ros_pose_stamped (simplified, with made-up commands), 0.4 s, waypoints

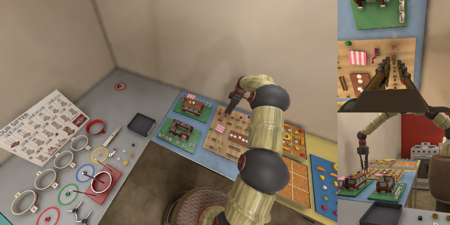R 767 -111 89, -1 1 -100, 97 -25 -1, 22. Base. Camera 52 205 935, 57 12 -81, 21 -98 0
pose: {position: {x: 0.7675, y: -0.1113, z: 0.0887}, orientation: {x: -0.792, y: -0.610, z: -0.001, w: 0.006}}
gripper: {position: 0.0220}
base: {forward: 0.0000, left: 0.0000, turn_left: 0.000}

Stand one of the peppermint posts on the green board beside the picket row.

pose: {position: {x: 0.7683, y: -0.1119, z: 0.0662}, orientation: {x: -0.792, y: -0.610, z: -0.002, w: 0.005}}
base: {forward: 0.0001, left: 0.0000, turn_left: 0.000}
